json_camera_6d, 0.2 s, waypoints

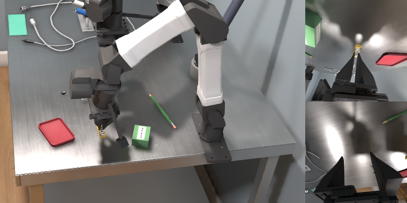R -82 -160 1570, -6 79 62, 22 61 -76, 75. L -140 70 1395, -24 38 89, -94 14 -31, 9. Camera 939, 9 -79 -61
{"right": {"position": [-0.082, -0.160, 1.570], "rotation": [0.974, -0.086, 0.212, 0.219, 0.613, -0.759], "gripper": 0.075}, "left": {"position": [-0.140, 0.070, 1.395], "rotation": [0.242, 0.915, -0.322, -0.939, 0.138, -0.314], "gripper": 0.009}}

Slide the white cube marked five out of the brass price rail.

{"right": {"position": [-0.082, -0.160, 1.570], "rotation": [0.973, -0.087, 0.212, 0.220, 0.613, -0.759], "gripper": 0.075}, "left": {"position": [-0.140, 0.070, 1.395], "rotation": [0.242, 0.915, -0.322, -0.939, 0.138, -0.314], "gripper": 0.000}}
